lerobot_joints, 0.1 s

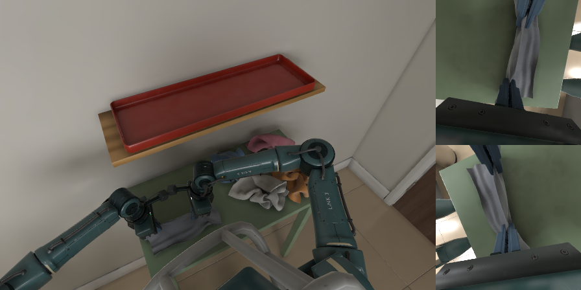R joints 104 30 -106 102 -75 66 -15, 442 -47 50, 0 24 -97, 99 -11 -3, 3. L joints 98 34 -99 101 101 -71 -33, 457 74 46, 0 -24 -97, -99 12 -3, 3. Torso joints 251. Base. Camera 53 44 836, 60 -29 -75, -44 -90 -1
{"right_j1.pos": 103.8, "right_j2.pos": 30.0, "right_j3.pos": -106.0, "right_j4.pos": 102.5, "right_j5.pos": -75.0, "right_j6.pos": 65.8, "right_j7.pos": -15.3, "right_grip.pos": 3, "left_j1.pos": 97.6, "left_j2.pos": 34.4, "left_j3.pos": -99.3, "left_j4.pos": 100.8, "left_j5.pos": 100.9, "left_j6.pos": -71.3, "left_j7.pos": -32.5, "left_grip.pos": 2, "t1.pos": 250.6, "forward.pos": 0.0, "left.pos": 0.0, "turn_left.pos": 0.0}

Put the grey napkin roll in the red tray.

{"right_j1.pos": 103.8, "right_j2.pos": 30.0, "right_j3.pos": -106.0, "right_j4.pos": 102.5, "right_j5.pos": -75.0, "right_j6.pos": 65.8, "right_j7.pos": -15.2, "right_grip.pos": 1, "left_j1.pos": 97.5, "left_j2.pos": 34.4, "left_j3.pos": -99.3, "left_j4.pos": 100.9, "left_j5.pos": 100.9, "left_j6.pos": -71.2, "left_j7.pos": -32.5, "left_grip.pos": 1, "t1.pos": 250.6, "forward.pos": -0.2, "left.pos": 0.0, "turn_left.pos": 0.0}
